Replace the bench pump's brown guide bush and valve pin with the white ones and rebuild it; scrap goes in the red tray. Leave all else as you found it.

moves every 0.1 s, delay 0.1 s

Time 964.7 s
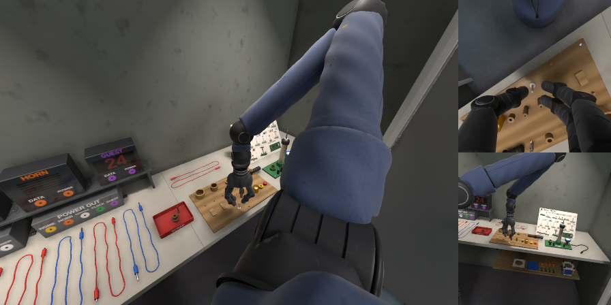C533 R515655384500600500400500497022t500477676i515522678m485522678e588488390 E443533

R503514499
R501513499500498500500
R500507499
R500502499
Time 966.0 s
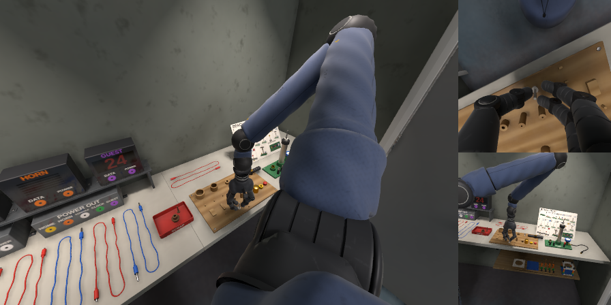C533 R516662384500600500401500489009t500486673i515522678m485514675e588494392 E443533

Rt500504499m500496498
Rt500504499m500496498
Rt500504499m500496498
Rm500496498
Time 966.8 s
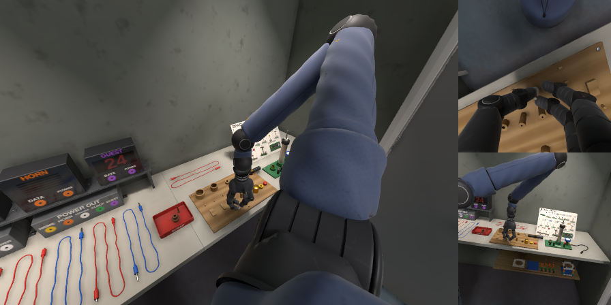C533 R516661384500600500401500489003t500491673i515522678m485511673e588492391 E443533

R500478499
R500477498e499478487
R500479498
R500483499
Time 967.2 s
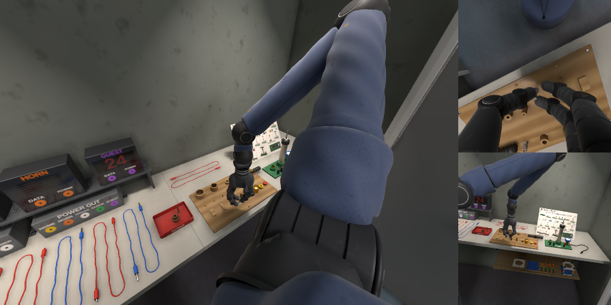C533 R516652384500600500401500489003t500491673i515522678m485511673e588483386 E443533

R500491499
hold
R500499499
hold
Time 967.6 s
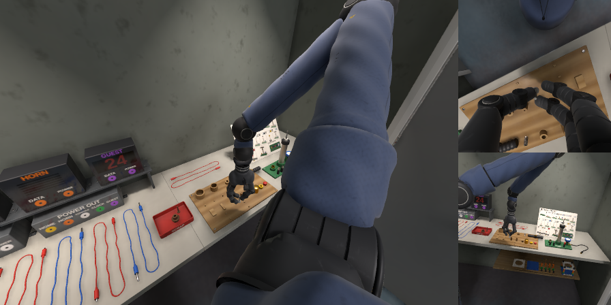C533 R516650384500600500401500489003t500491673i515522678m485511673e588481384 E443533

R501498500501501500500
R507496508501506500500
R514494518500513500500
R522492529500520500500
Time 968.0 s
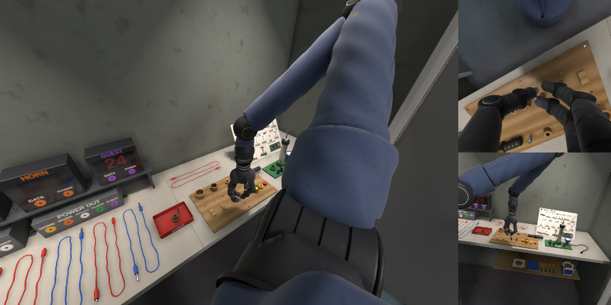C533 R519649388500600500400500499003t500491673i515522678m485511673e590479382 E443533

R528491537500525500500
R531490540500527500500e511490484
R531491541501527500500e509493487
R530491541501527500500e510497491
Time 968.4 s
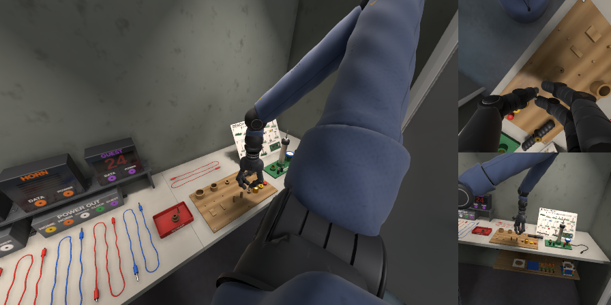C533 R532645406500600500407500538003t500491673i515522678m485511673e595474374 E443533

R530493541500527500500e510502495
R531494541500527500500e509505498
R532495541501527500500e508508500
R531496542501527500500
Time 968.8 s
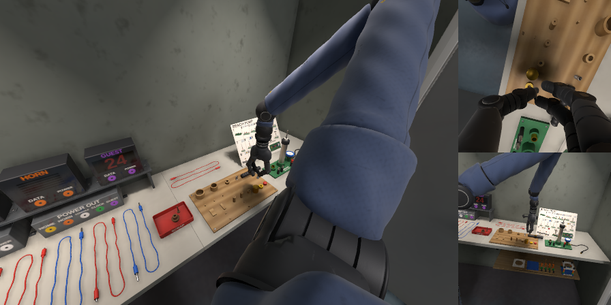C533 R545643425500600500431500572003t500491673i515522678m485511673e599475372 E443533

R531498541501527499500
R531500541501527499500
R530502541501526500500
R531504541501521500500e503520513
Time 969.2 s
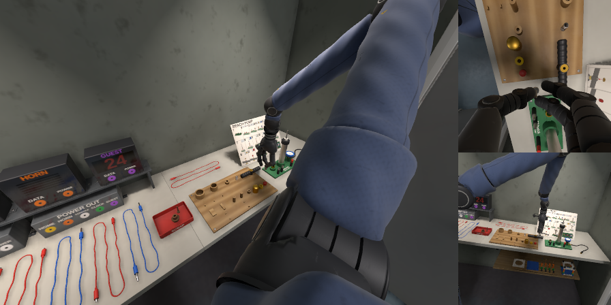C533 R559644444500600500466500594003t500491673i515522678m485511673e603481374 E443533

R530505540501515500500e499520515
R529506538501508499500e498521517
R526509534501503499500e497522518
R516514521
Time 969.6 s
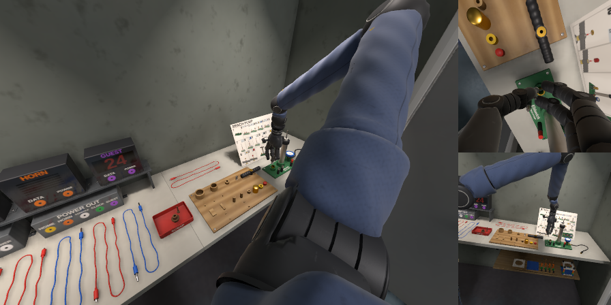C533 R571648461500600500481500598003t500491673i515522678m485511673e603489380 E443533

R505518507
R500511499
R500502498
hold
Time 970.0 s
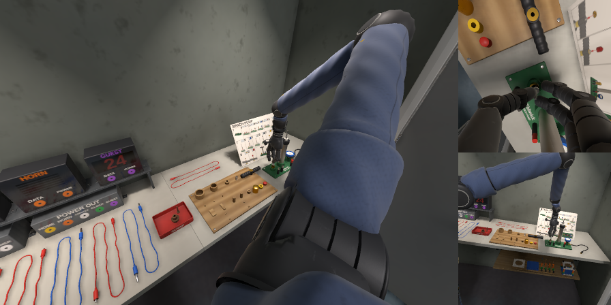C533 R572653463500600500480500598003t500491673i515522678m485511673e603493382 E443533

R500498498
hold
R501499497
R501499496
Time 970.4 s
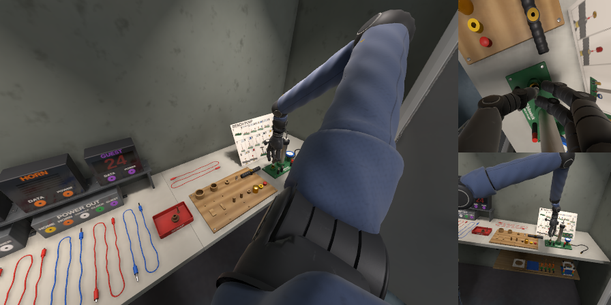C533 R573653463501600500480500598003t500491673i515522678m485511673e603493382 E443533

hold
hold
hold
R500502498
R500506498
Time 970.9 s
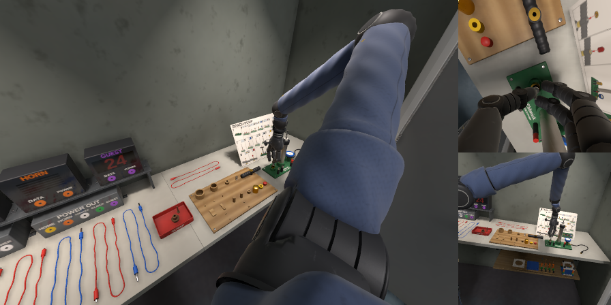C533 R573653463501600500480500598003t500491673i515522678m485511673e603493382 E443533

R500507498
R501506498
hold
R500499499
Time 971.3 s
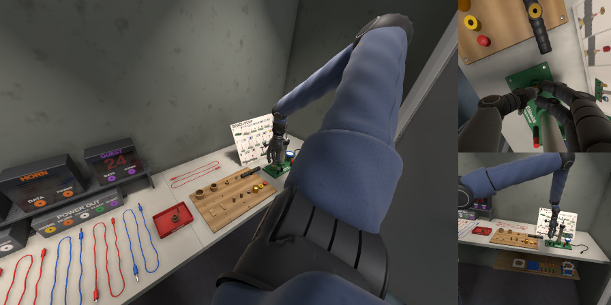C533 R573657462501600500480500598003t500491673i515522678m485511673e603495383 E443533

R499498499
hold
R500499499
R501502499
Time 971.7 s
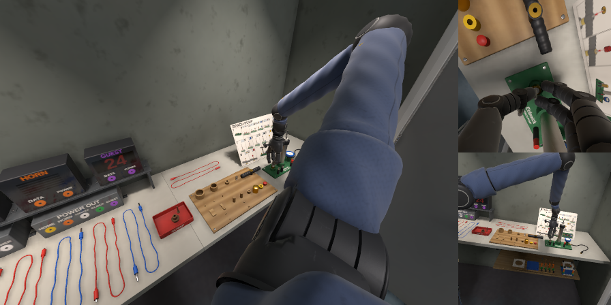C533 R573657462501600500480500598003t500491673i515522678m485511673e603495383 E443533

R500505499
R500506499
R500505499
hold
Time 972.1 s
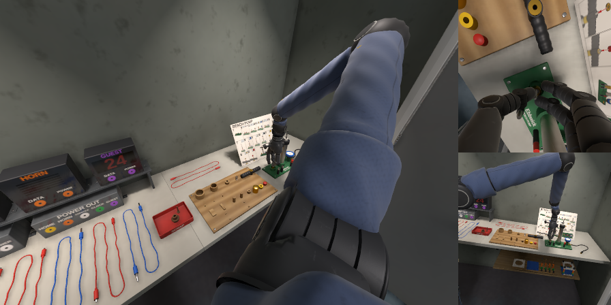C533 R573660462501600500480500598003t500491673i515522678m485511673e603497384 E443533

R500499498
hold
hold
Rm500497499
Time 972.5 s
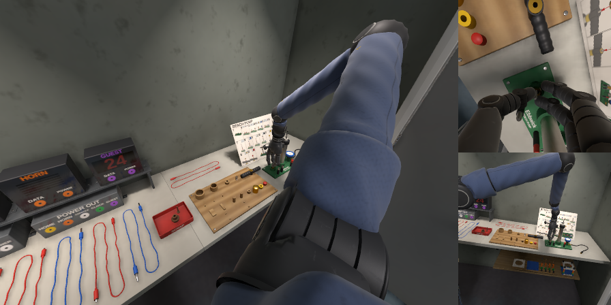C533 R573660462501600500480500598003t500491673i515522678m485511673e603497384 E443533

Rt500501500m500499500
Rt500499500i500501500m500501500
Rt500498500i500503500m500502500
Rt500497500i500502500m500503500
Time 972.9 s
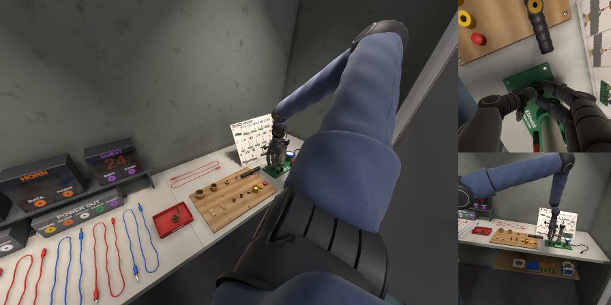C533 R573660462501600500480500598005t500490673i515522678m485512673e603497384 E443533

Ri500499500m500502500
Rt500496501m500502501
Rt500492502m500503503
Rt500491502m500505503
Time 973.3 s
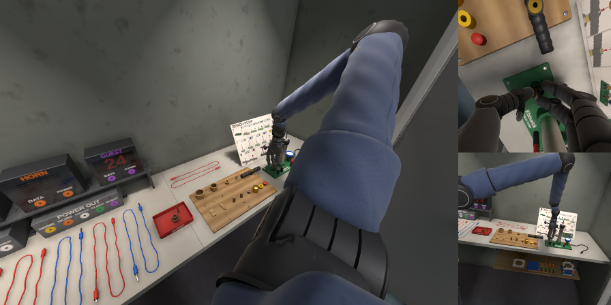C533 R573660462501600500480500598011t500485674i515522678m485515674e603497384 E443533

Rt500492502m500506503
Rt500495502m500505502
Ri500501500
Rm500502501
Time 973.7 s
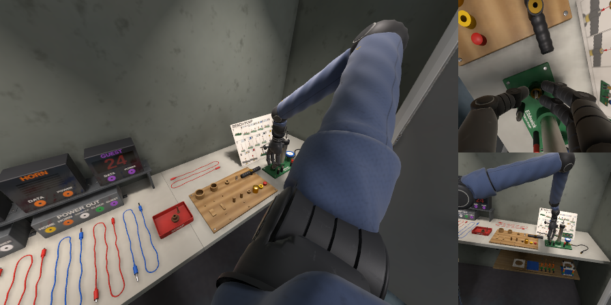C533 R573660462501600500480500598022t500477677i515522678m485521677e603497384 E443533

hold
R500496499
R500487499
R498478498
R488474493500498500500e495488496
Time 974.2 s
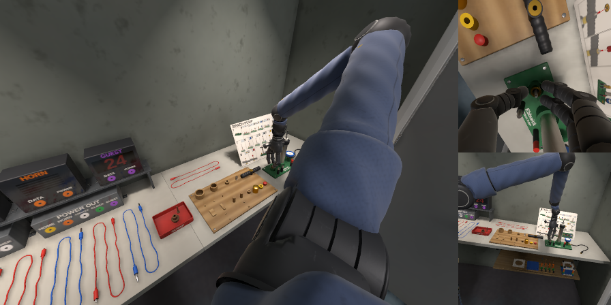C533 R572656462500600501480500598023t500477677i515522678m485521678e603494382 E443533

R475477487500495500500e493489498
R463486484500493500500e493496503
R457495482499492500500e492503508
R455499481499491500500e491507510
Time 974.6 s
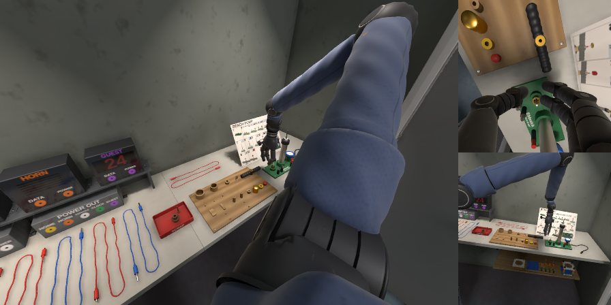C533 R557650456501600501471500596023t500477677i515522678m485521678e600490382 E443533

R454500480500490500500e492508510
R454500480500490501500e491509512
R454501480500491501500
R455503480500491500500
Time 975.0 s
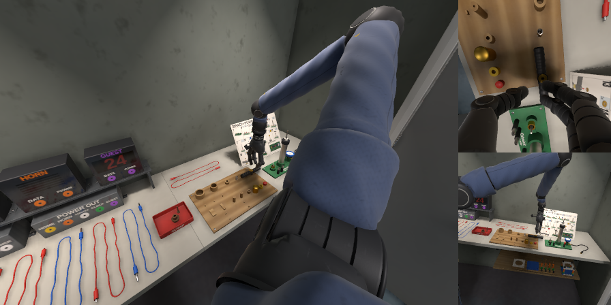C533 R537651448500600501457500590023t500477677i515522678m485521678e596492386 E443533

R455505481500491500500
R456506482499491501500e488520517
R460507483500491501500e487520517
R469506485500493500500
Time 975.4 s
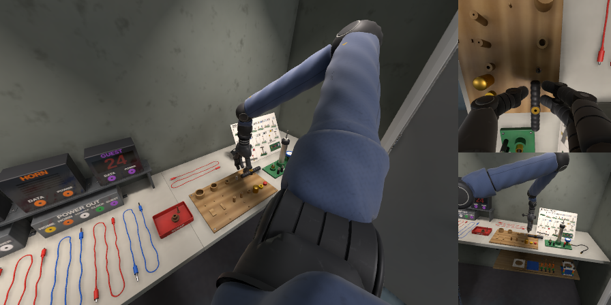C533 R518654440500600500445500583023t500477677i515522678m485521678e591499393 E443533

R479504490500495500500
R490502494500497501500
R497499497
hold
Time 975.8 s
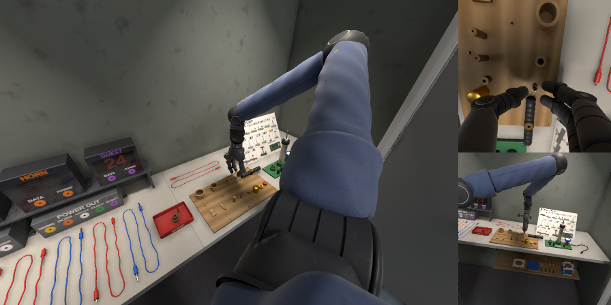C533 R513656437500600500441500581023t500477677i515522678m485521678e590502395 E443533

R500498499500500500500
hold
hold
R500509499
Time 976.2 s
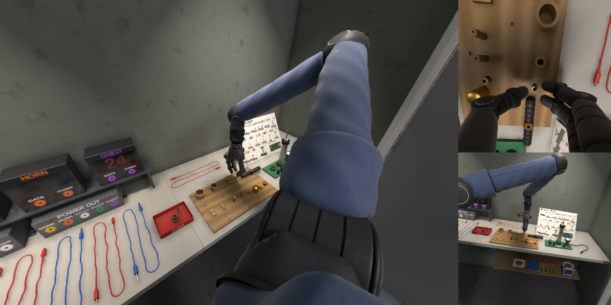C533 R512656438500600500441500581023t500477677i515522678m485521678e590502395 E443533

R500518499
R501521499
R501518500
R500510499
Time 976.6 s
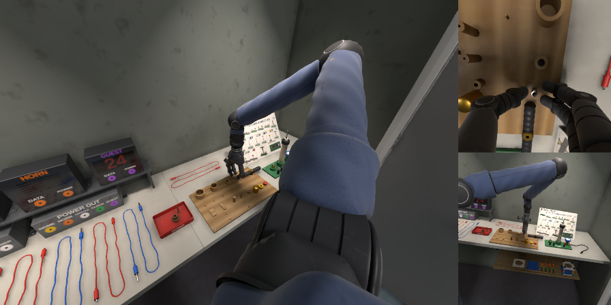C533 R513664438500600500441500581023t500477677i515522678m485521678e590510398 E443533

hold
hold
hold
Rt500502501m500498500
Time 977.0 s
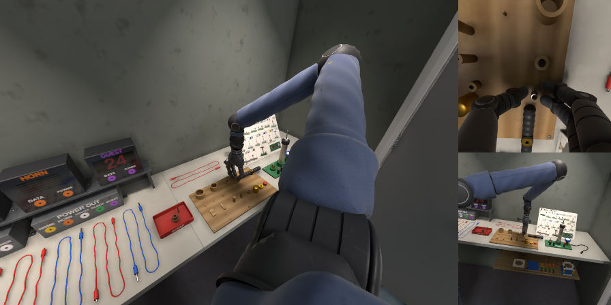C533 R512665438500600500441500581023t500477677i515522678m485521678e590510399 E443533

Rt500507497m500495498
Rt500507497
Rt500507497m500495498
Rt500505498m500495498
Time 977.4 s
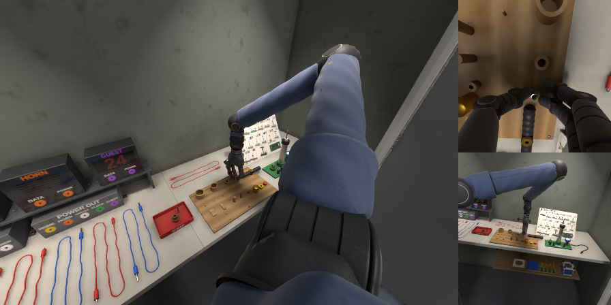C533 R512665438500600500441500581014t500484674i515522678m485517676e590510399 E443533

Rt500504499
Rt500504499m500495498
hold
hold
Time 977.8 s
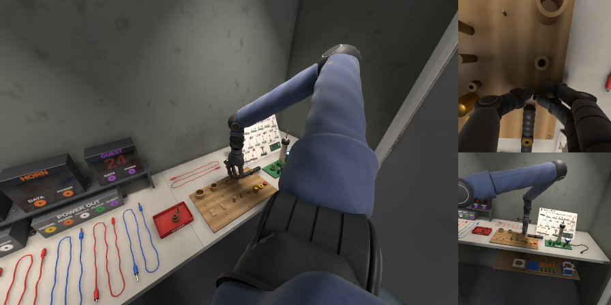C533 R512665438500600500441500581010t500486674i515522678m485515675e590510399 E443533

hold
R500491498e498495499
R500482498
R500477499
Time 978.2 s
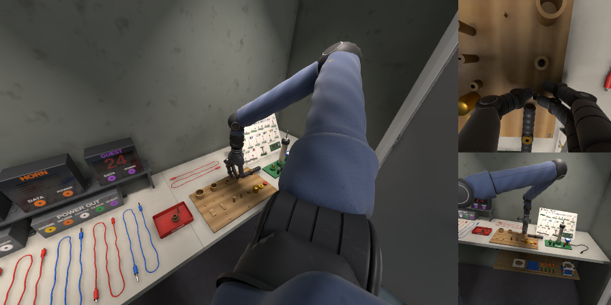C533 R512662437500600500441500580010t500486674i515522678m485515675e589507397 E443533

R501476499
R501479499
R500483498
R500490499
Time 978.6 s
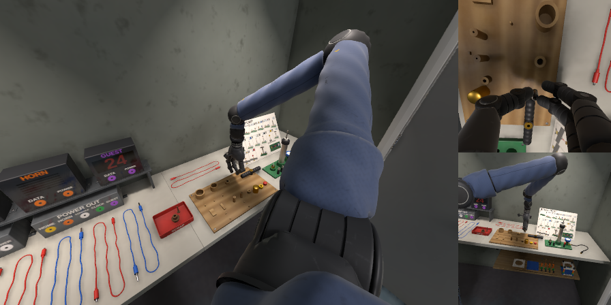C533 R512653438500600500441500581010t500486674i515522678m485515675e590501395 E443533

hold
hold
hold
R511495502500502500500
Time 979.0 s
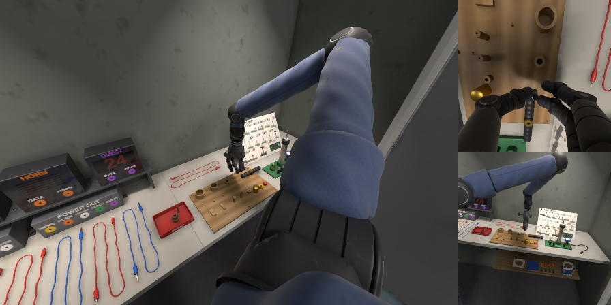C533 R512653438500600500441500581010t500486674i515522678m485515675e590500394 E443533

R522492507500505500500e505491493
R534490512500508500500e509488489
R542490516500510500500e512489487
R546491518500511500500e513491487
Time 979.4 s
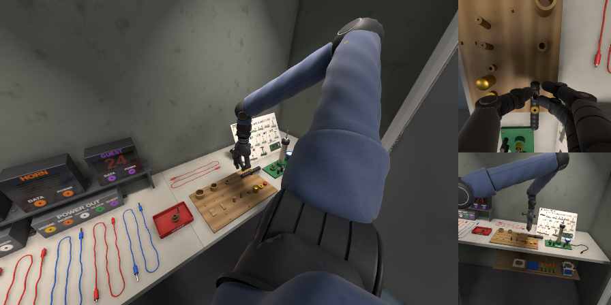C533 R526649443500600500450500587010t500486674i515522678m485515675e594494389 E443533

R547493518500512500500e511493489
R547494519500511500500e510495491
R547495518500511499500e509498493
R548496518501511499500e509500494
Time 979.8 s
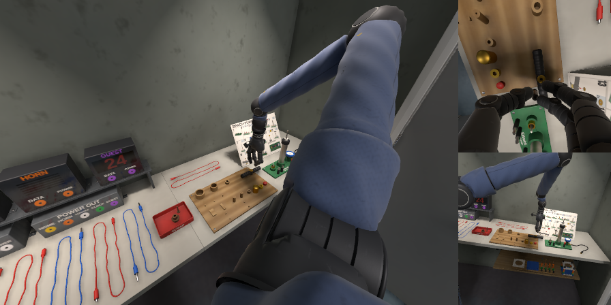C533 R547648452500600499466501594010t500486674i515522678m485515675e599490383 E443533

R547496518501511500500e508501495
R546497517500509500500
R543498516500506499500
R534498513501503499500
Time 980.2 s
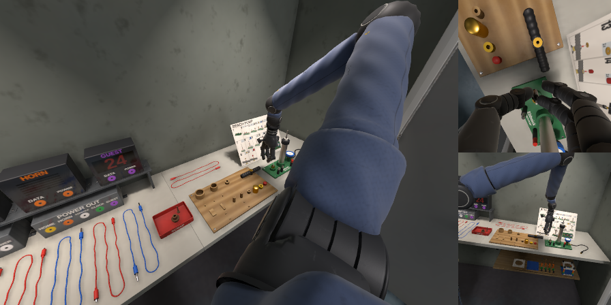C533 R566647461500600499479501598010t500486674i515522678m485515675e602489380 E443533

R523498508
R512498503
hold
hold
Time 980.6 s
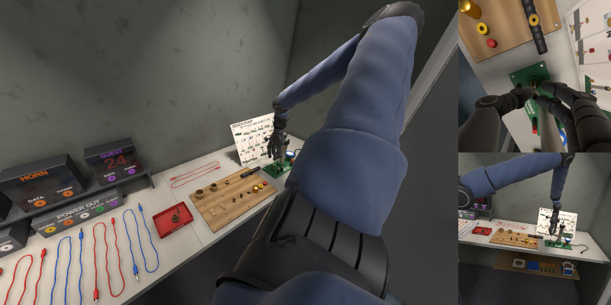C533 R573647463500600500480500598010t500486674i515522678m485515675e603489380 E443533

hold
R500506499
R501513499
R500513499
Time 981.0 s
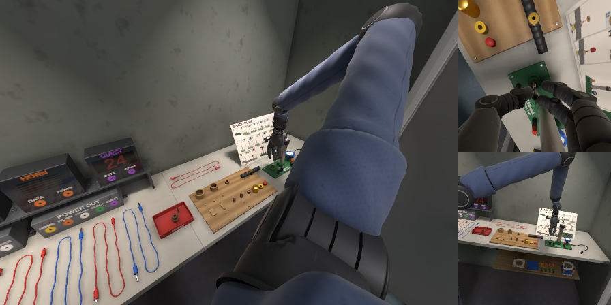C533 R573650464501600500480500598010t500486674i515522678m485515675e603492381 E443533

R500509499
R500505499
R500504498
R500502498
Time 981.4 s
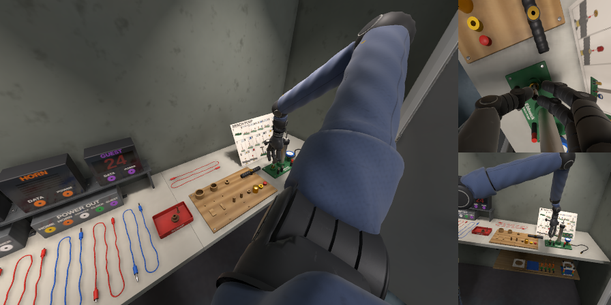C533 R573654463501600500480500598010t500486674i515522678m485515675e604494382 E443533

hold
hold
R500505499
R500511498
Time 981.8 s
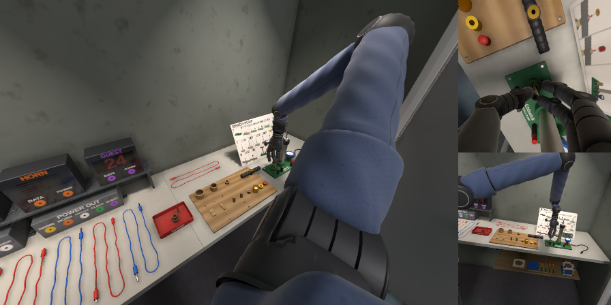C533 R573655464501600500480500598010t500486674i515522678m485515675e604495383 E443533

R501513498
R501510499
R500505499
hold
